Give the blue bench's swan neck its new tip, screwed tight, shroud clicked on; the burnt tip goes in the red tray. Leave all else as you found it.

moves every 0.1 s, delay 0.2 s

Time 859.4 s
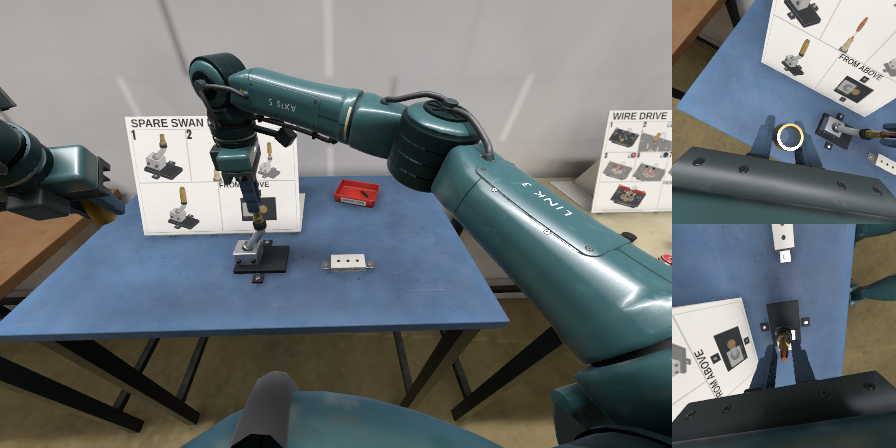C540 R459571347500600500514500401025e528528318 L410557323484584551595500531026e372545248 E487541

hold
R500498500 L501499500
R500492500 L506499503500501500500
R500484500 L513500507500503500500
R500474500 L525500513500506500500
R502468500 L536499519501509500500
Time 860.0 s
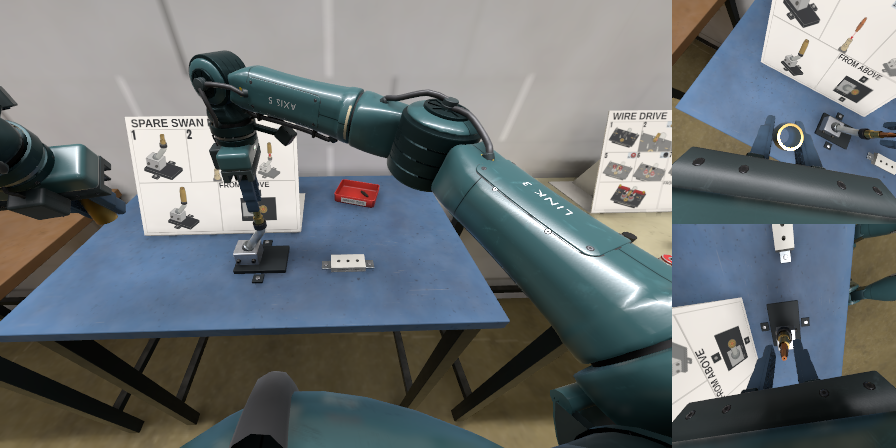C540 R459569347500600500514500401026e527528318 L411556324484584551595499531026e372545249 E487541

R509475502502500501500 L543498523502511500500
R519487505505500502500 L546498524502512500500
R533496509510500504500 L548499524501512500500
R545500511513500505500 L548499524501512500500
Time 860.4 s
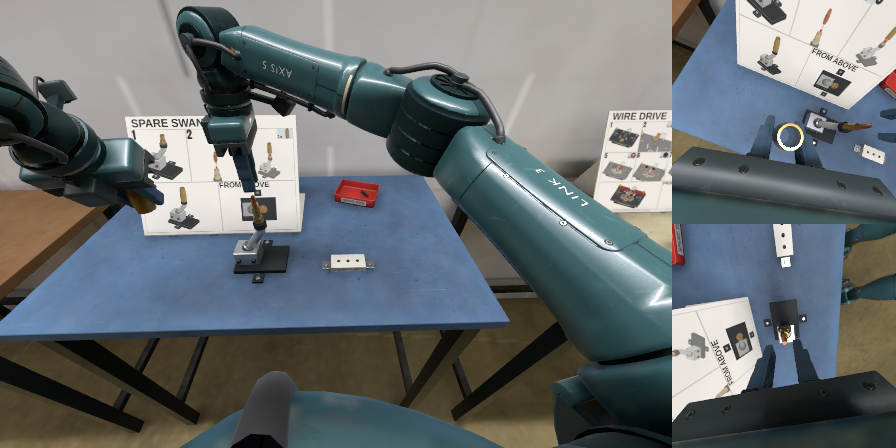C540 R461558347499600502514502401026e528522317 L424556332490584554598499519026e378545261 E487541

R552502511515500506500 L547499524501512500500
R554502511516500506500 L545499523501512500500
R554501511516500505500 L540503521502511500500
R553501512515500505500 L533506517502509500500
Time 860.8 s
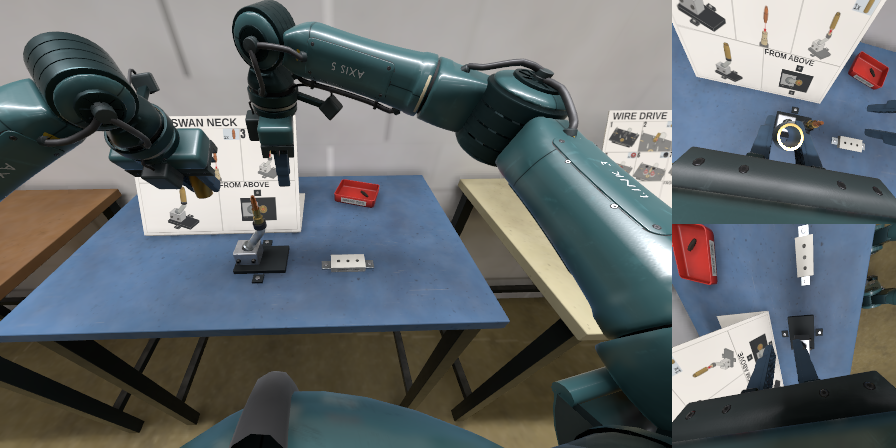C540 R478557352492598520513521403026e553522322 L444556342499583555600500502026e389545275 E487541

R551501512515500506500 L521509510501506500500
R548500510514500505500 L511508505
R536500507510500504500 L504505501
R522500505506500502500
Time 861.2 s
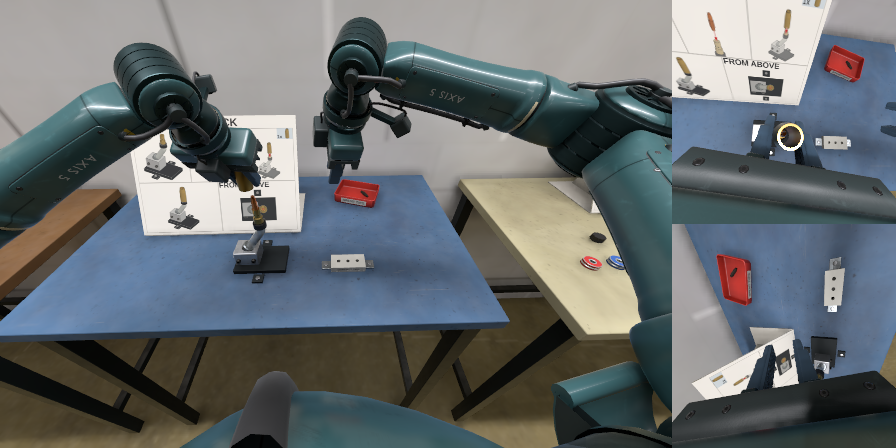C540 R501558357483589542510544411026e581526319 L458558350506582556599500488026e398546282 E487541

R510500503503500501500
hold
hold
hold
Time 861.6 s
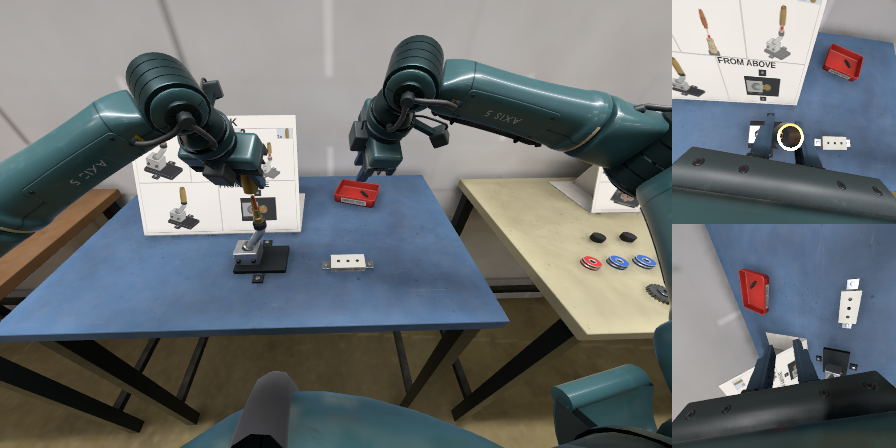C540 R512558360480583552508554416026e594529313 L459559350507582556599500488026e398546283 E487541

hold
L500504500
L500509500
L499518500500501500500
L499524500
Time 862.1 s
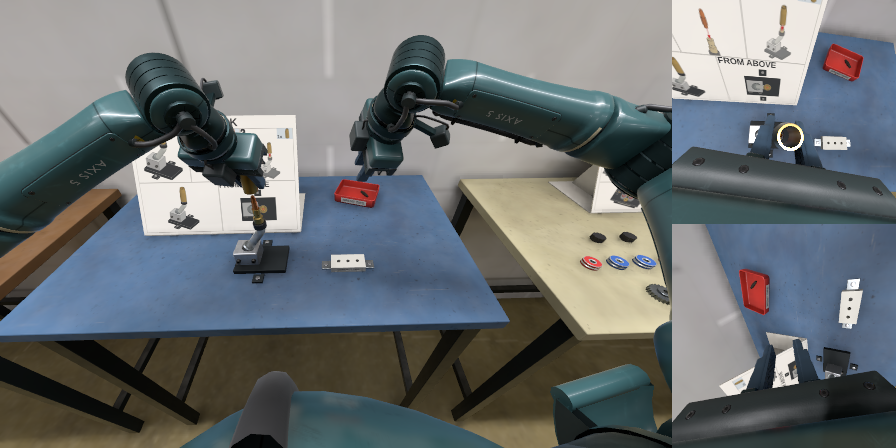C540 R512558360480583552508554416026e594529313 L459560350507582556599500488026e398547282 E487541

L500527500
L500526500
L500524500
L500521499
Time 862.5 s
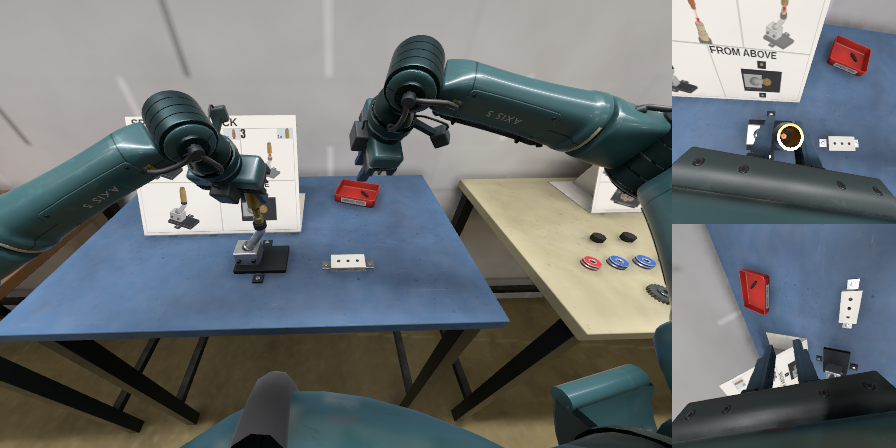C540 R512558360480583552508554416026e594529313 L459569350507582556599500487026e397552281 E487541

L500518499
L500518500
L500514500
L500515500499500500500
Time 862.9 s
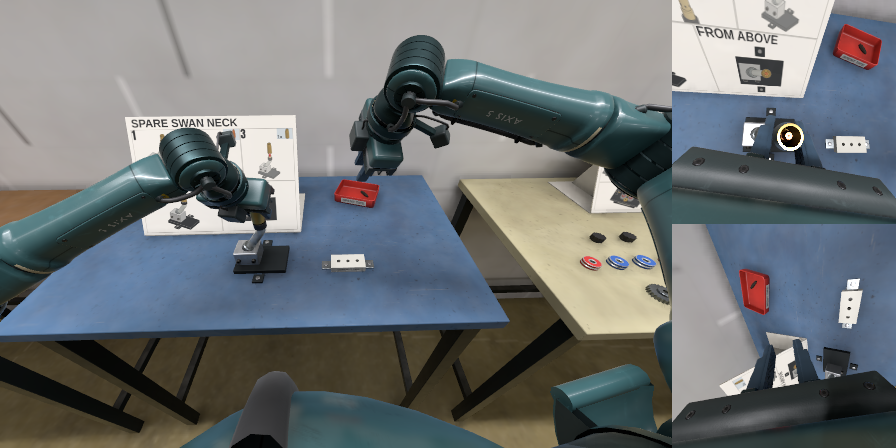C540 R512558360480583552508554416026e594529314 L459578350507582557599500487026e396556279 E487541

L500514500
L500511500
L500507500
L500502500
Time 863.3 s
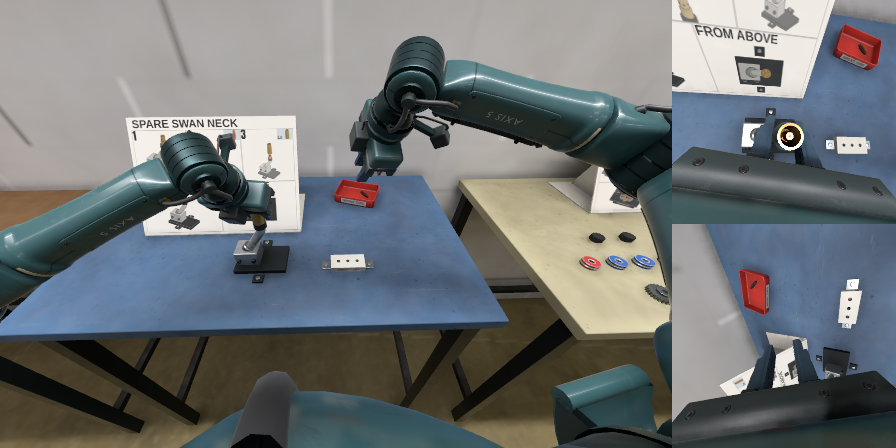C540 R512558360480583552508554416026e594529314 L459579351508582557599500487026e396557279 E487541

L500499500
L500497500
hold
hold
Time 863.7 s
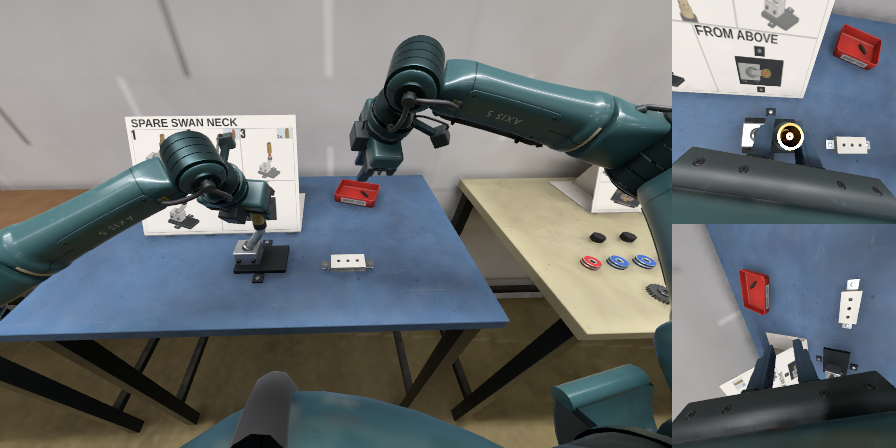C540 R512558360480583552508554416026e594529313 L459578350508582557599500487026e396557279 E487541

L500498500499500500530
L500500500
hold
L500501499
L499494495
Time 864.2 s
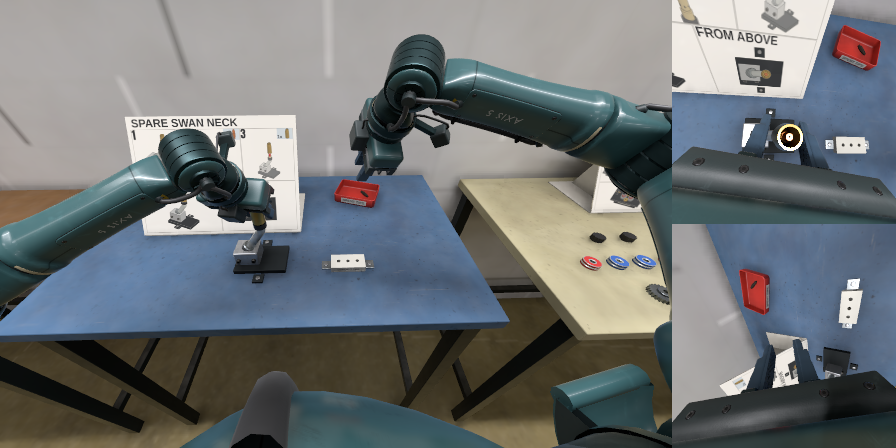C540 R512558360480583552508554416026e594529314 L459578351508582557599499487041e396556279 E487541

L498485489
L497471481e493483498
L496460474
L495454470
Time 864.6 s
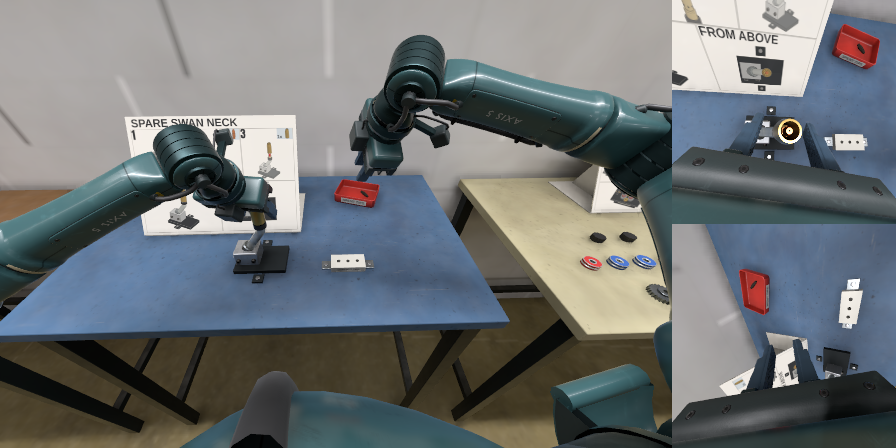C540 R512558360480583552508554416026e594529313 L459575348508582556599499487056e395555279 E487541

L495456470
L496466477
L498478486
L499490493
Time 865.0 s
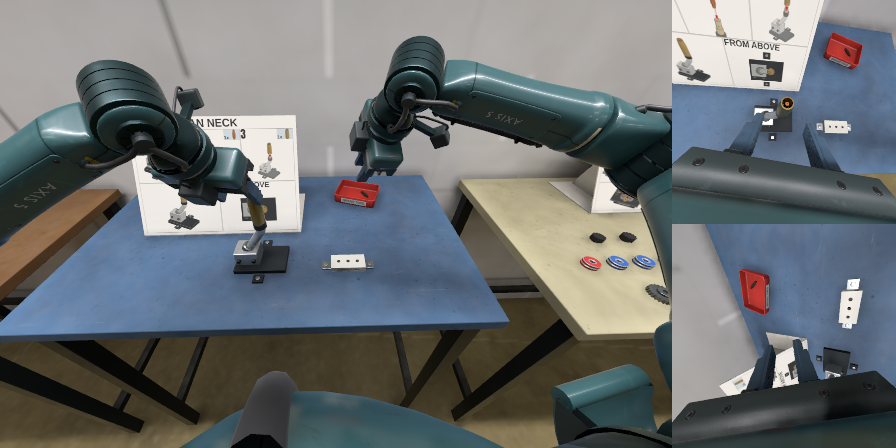C540 R512558360480583552508554416026e594529313 L457558336508582556599500487056e392546277 E487541

L500497498
hold
hold
hold
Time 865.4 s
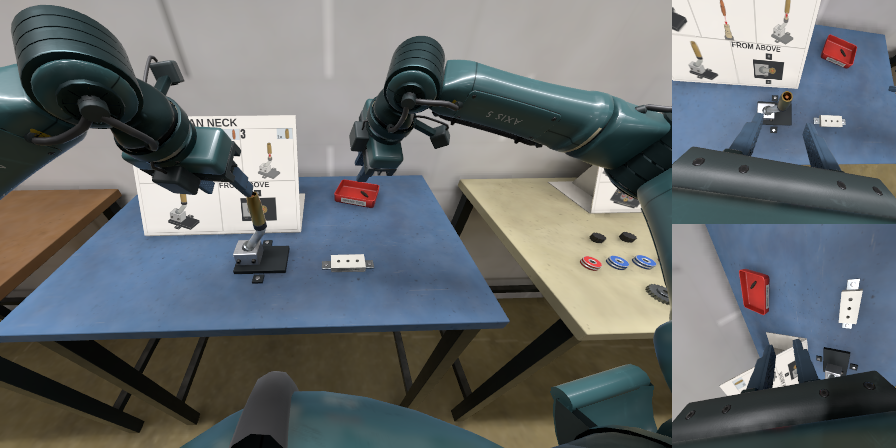C540 R512558360480583552508554416026e594529313 L456552332507582556599500487056e391543277 E487541

hold
hold
hold
hold
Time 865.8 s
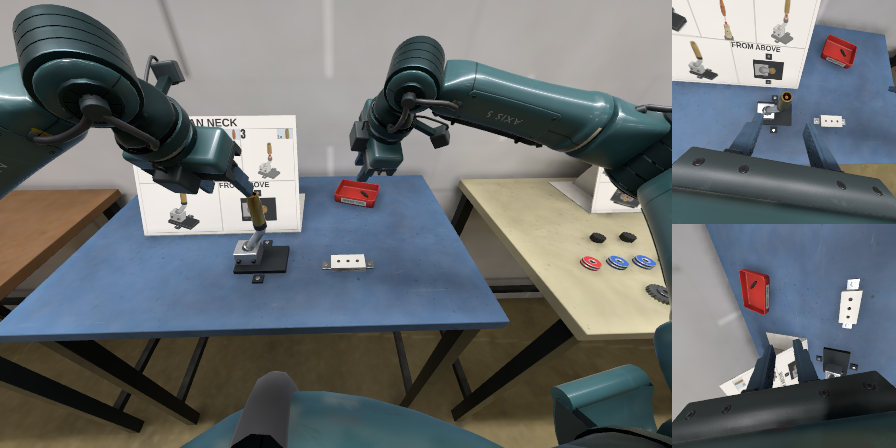C540 R512558360480583552508554416026e594529313 L457552332507583556599500487056e391543277 E487541

hold
hold
hold
hold
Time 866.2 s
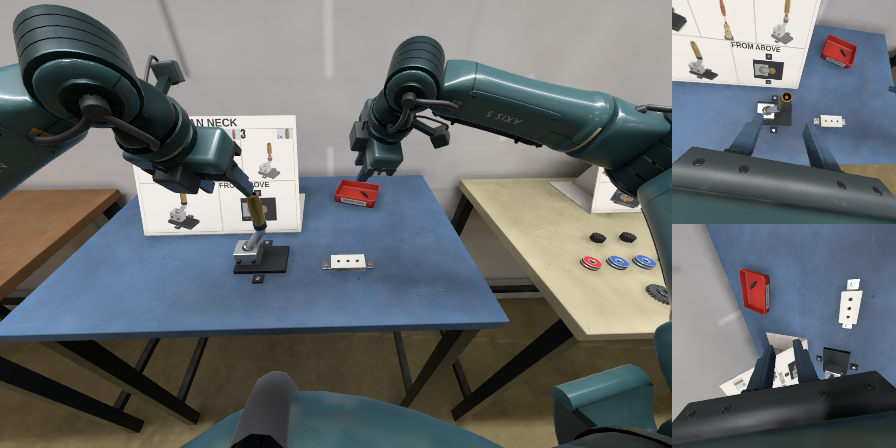C540 R512558360480583552508554416026e594529313 L457552332507583556599500487056e391543277 E487541

done
